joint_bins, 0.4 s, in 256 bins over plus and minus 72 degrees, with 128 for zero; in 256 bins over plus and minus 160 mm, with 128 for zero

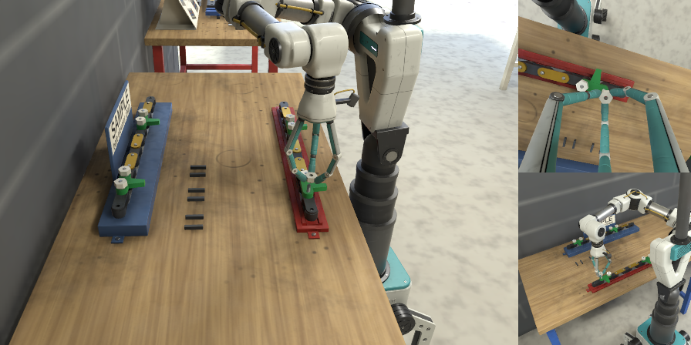R joints 111 -15 -90 88 -75 87 -147, 295 267 95, 0 0 -100, 36 93 0, 18, tips 0 -14 198, 15 9 199, -13 8 199. Torso joints 275. Base. Camera 585 1130 666, -17 -83 -53, -98 18 3

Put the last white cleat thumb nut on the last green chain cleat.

128 128 128 128 128 128 128 5 128 128 128 128 128 128 128 128 128 128 128 128 128
